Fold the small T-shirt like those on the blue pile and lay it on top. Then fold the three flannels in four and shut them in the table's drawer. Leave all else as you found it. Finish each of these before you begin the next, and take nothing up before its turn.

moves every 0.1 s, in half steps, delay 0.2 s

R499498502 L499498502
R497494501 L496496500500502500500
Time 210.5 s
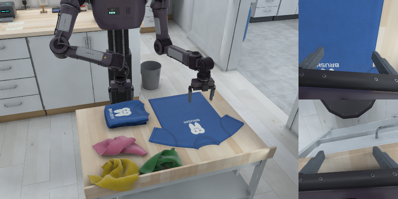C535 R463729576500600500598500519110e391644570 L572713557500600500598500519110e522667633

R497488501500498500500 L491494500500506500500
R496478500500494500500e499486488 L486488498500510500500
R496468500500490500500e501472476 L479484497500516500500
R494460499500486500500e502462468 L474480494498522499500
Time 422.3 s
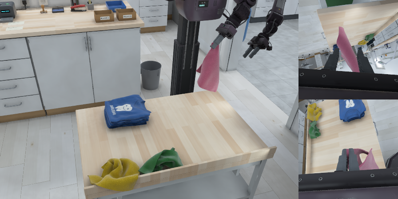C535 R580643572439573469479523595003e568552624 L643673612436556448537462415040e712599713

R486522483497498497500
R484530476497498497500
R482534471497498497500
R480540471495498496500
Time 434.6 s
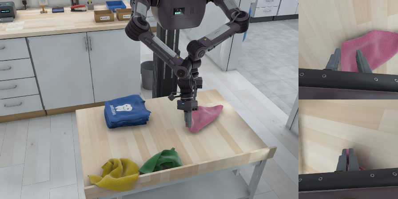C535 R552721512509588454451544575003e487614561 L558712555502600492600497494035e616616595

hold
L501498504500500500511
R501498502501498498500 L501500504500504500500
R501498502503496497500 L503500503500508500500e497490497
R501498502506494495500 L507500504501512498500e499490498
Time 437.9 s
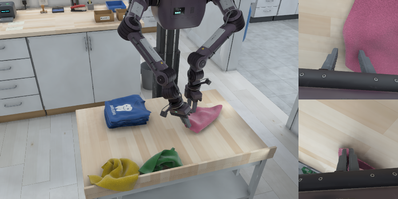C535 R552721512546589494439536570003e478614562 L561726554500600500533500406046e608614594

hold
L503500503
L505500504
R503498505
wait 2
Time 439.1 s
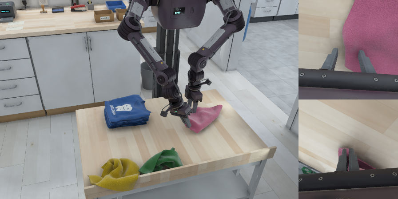C535 R552721512546589494439536570003e478614562 L561726554500600500534500406046e608614594

L501502502
L501502502
L501504502
hold
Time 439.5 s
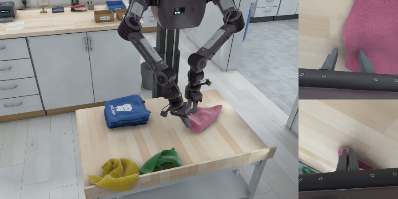C535 R552721512546589494439536570003e478614562 L561727554500600500534500406046e608615594

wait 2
L501502502500500500493
hold
L502500501500500500487
L502500499
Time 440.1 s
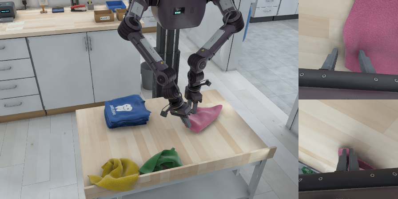C535 R552721512546589494439536570003e478614562 L561728554500600500534499406046e608615594

L502500499502500501484
L502500501
L501502502500500500493
L502502501
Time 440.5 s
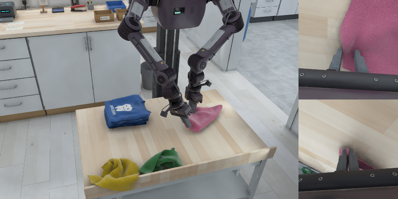C535 R552721512546589494439536570003e478614562 L562728553500600500534500406026e607615594

L501504502500500500493
L502504501
L502504501502500501493
L502504501502500501493
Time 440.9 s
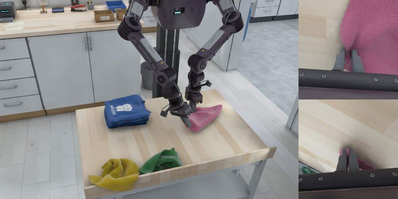C535 R552721512546589494439536570003e478614562 L562728553501600499534499406014e607615594

L503506503
hold
hold
hold
L501506502500500500500
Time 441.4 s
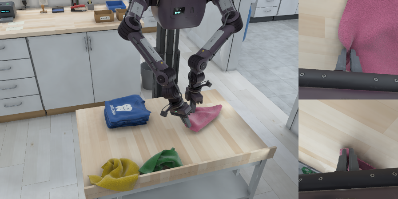C535 R552721512546589494439536570003e478614562 L562728552500600500534500406008e606616594

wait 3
R500492500 L503496503
R500486500 L502486501
R501476502 L502472501
R501468504 L500456500
R501462504 L500446500
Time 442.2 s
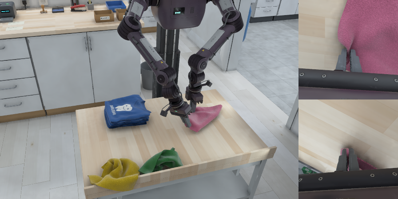C535 R552720512546589494439536571003e478613562 L562727552500600500534500406007e607615594

R499462504 L500442500
R501464504 L502446499
R501468504 L501452498
R501474502 L500462500499500502500
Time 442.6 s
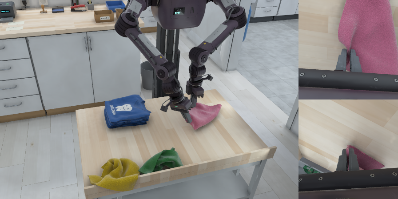C535 R552712512546589494439536570003e474608562 L562715551500600500534500406007e611607593

R501482502 L501474502
R501490502
L501496502
hold
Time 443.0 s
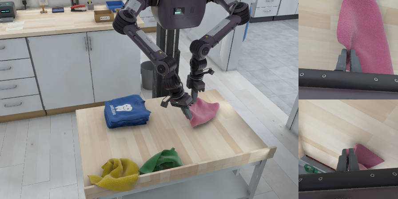C535 R552707512546589494439536570003e473606562 L562708550500600500534500406007e613604593

hold
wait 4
L501500502501500502500
R499500502 L501502502505500506500
R500502500 L502506501509500513500
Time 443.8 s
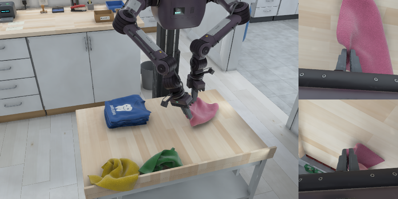C535 R552707512546589494439536570003e473606562 L562708550499600500534500406007e613604593

R501504498 L502510501511498518500
R502506494498500499500 L502512501513498525500
R502506494 L502514499516498530500
R500506494 L502516499520496531500
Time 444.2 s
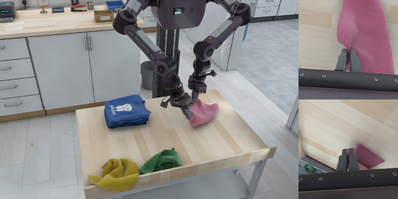C535 R552708511546589494439536571003e473607562 L562709550491599506534508406007e615606593

R498508493500500500500 L501514498520494531500
R497508495 L500510500517494526500
R501504498 L501508502513494521500
R502500501 L501504502508496515500
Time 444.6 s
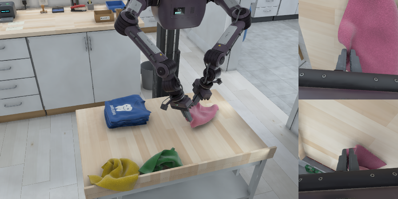C535 R552710509546589494439537571003e475609562 L562713549466592520532531411007e616614595

R502500501 L501502502504498507500
hold
hold
hold
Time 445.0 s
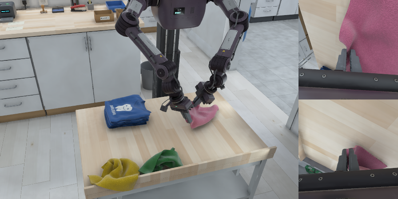C535 R552711508546588494439537571003e476609562 L562714548458587524531539413007e614616595

hold
L503498505
L504498507
hold
hold
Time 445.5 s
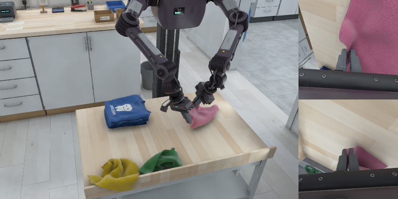C535 R552711508546588494439537571003e476609562 L562714549458587524531539413007e614616595

L501498504501500502500
hold
L501500504500500500500
R501494504 L503496505498500499500
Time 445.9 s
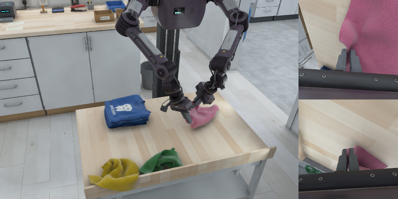C535 R552711508546588494439537571003e476609562 L562714549457587524531539413007e614616595

R500488506499502502500 L506488506496502501500
R500480508501504504500e505484497 L513478504491506503500
R500472513500506506500e501478496 L520468504486508504500e546474508
R499462516500508508500e494474500 L527458502480510504500
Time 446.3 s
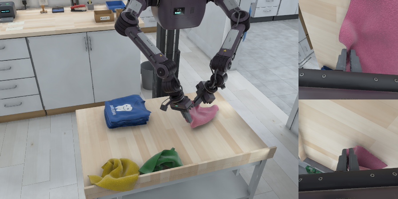C535 R552709509545589493440536572003e475607562 L563712549457587522528536411007e619615596

R501456519502510509500 L529450502477514508500
R501450519501512511500 L531444501475516507500
R500448521499514510500 L534440500471518506500
R500446521499516510500 L535440500471518506500
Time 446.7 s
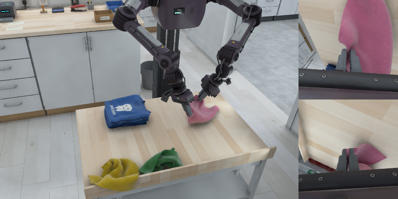C535 R552700512539592489444532576003e472601562 L569702548455588511518521404007e634607601

R499446523501516511500 L536440498470518508500
R502448521501514511500 L536442498471518506500
R502452520499512510500 L536446498474516505500
R502454520500512508500e513470498 L534450498475516505500
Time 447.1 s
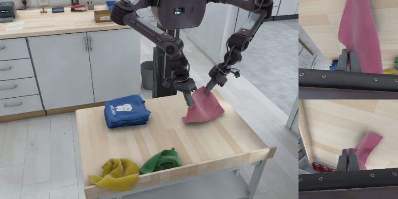C535 R552689516530594485451529582003e470595562 L577689548452587498504500400006e648600609

R504454522500514508500 L534450498475516505500
R506452523500514508500 L537448496473514506500
R507452525500514508500 L541446496472516508500e535480544
R509450526498514508500 L543446496471516506500e530480545
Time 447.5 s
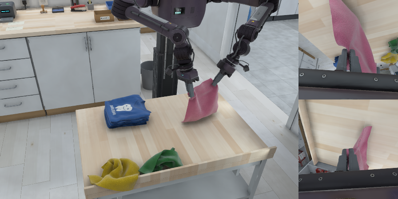C535 R552680520524595482456527586003e471590562 L584680546448585488494483402006e655597616

R509450526497514510500 L543446496471516506500e532482545
R509450526499514510500 L541448496471516506500
R509454524500514508500 L540450493473516506500
R508460521498512506500 L535456494475514505500
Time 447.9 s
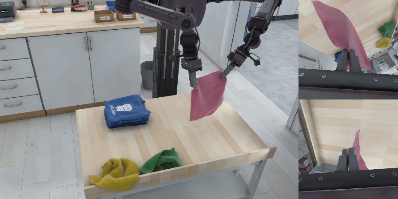C535 R555668525514596478465526590003e476582562 L594667545441577476483459411006e665591630

R507466519498510506500e525478501 L531460495478510504500
R504474516499508504500e524474503 L521470498484508504500
R501482511499506502500e520476504 L513480500489506501500
R498490506499504502500e511482503 L506488500
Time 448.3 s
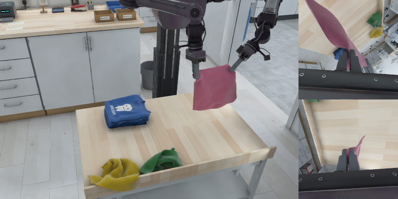C535 R557661529509597476470526592003e480579562 L601659544437571469478445419006e668591636

L502496501498500499500
R496498501
hold
hold
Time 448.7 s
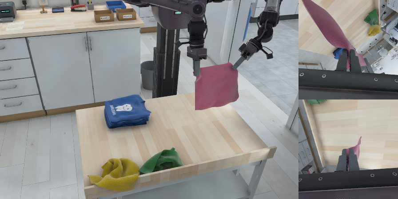C535 R557659530507597475472526592003e482575563 L603657543436570468476442422006e669591638

hold
hold
hold
hold
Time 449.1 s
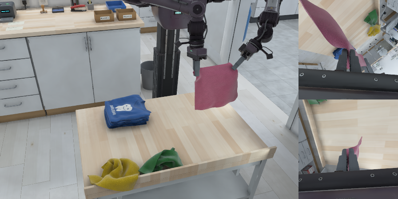C535 R557659530507597475472526592003e482575563 L603657543436570468476442422006e669591638

hold
hold
hold
hold
